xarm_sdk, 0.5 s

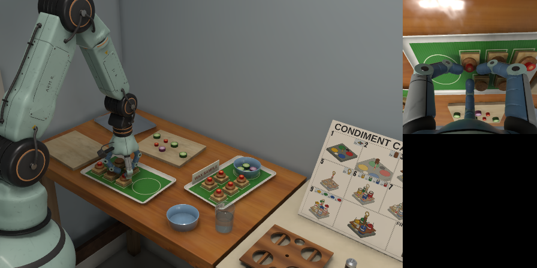R 333 12 837, 0 0 -100, 52 85 0, 28, tips 0 -22 132, 19 11 132, -19 11 132. Base. Camera -535 -900 1663, 72 51 -48, 59 -81 3
arm.set_servo_cartesian([332.7, 11.9, 837.2, -179.9, -0.1, 148.8])
arm.set_gripper_position(165)
arm.move_thumb(0.0, -21.8, 132.2)
arm.move_index(19.1, 11.0, 132.3)
arm.move_middle(-18.5, 10.9, 132.1)
base.move(0.0, 0.0, 0.0)

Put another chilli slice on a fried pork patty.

arm.set_servo_cartesian([420.4, 29.2, 875.4, -179.9, 0.0, 146.0])
arm.set_gripper_position(168)
arm.move_thumb(0.0, -21.6, 132.2)
arm.move_index(19.4, 11.5, 132.5)
arm.move_middle(-18.6, 11.1, 132.0)
